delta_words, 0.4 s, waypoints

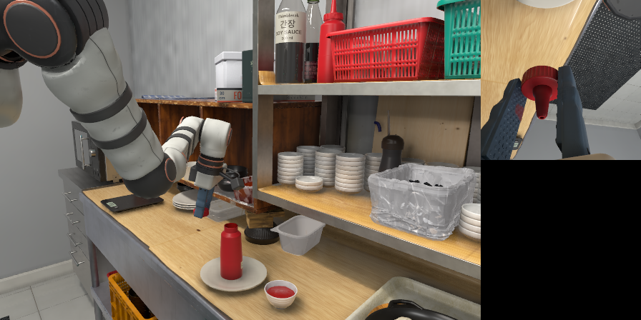R -105 303 820, -23 97 5, -23 0 -97, 38. Camera 464, 0 20 98, 100 0 0

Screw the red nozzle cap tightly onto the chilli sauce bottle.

R right 49 up 23 near 32 tipaway 1 ccw 22 close 9
